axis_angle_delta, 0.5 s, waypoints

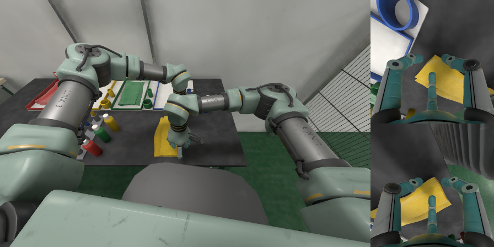R 346 69 873, -10 -2 -99, -63 77 5, 44, tips 0 -30 147, 26 15 146, -26 15 147. L 564 102 874, 10 2 -99, -35 -93 -5, 44, tips 0 30 147, 26 -15 147, -27 -15 147. Base. Head 8 52. Camera 101 12 1384, 61 9 -79, 14 -99 0

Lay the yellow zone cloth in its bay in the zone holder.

right position: -1.3 -0.4 -2.9; rotation: 0.87 -0.45 -0.19 3.2; gripper: 4.4; thumb: 0.0 0.1 0.0; index: 0.1 0.0 0.0; middle: -0.1 0.0 0.0
left position: -0.1 -0.3 -3.0; rotation: 0.72 0.69 -0.12 2.9; gripper: 4.4; thumb: 0.0 0.0 0.0; index: 0.0 0.0 0.0; middle: 0.1 0.0 0.0
base: 0.0 0.0 0.0
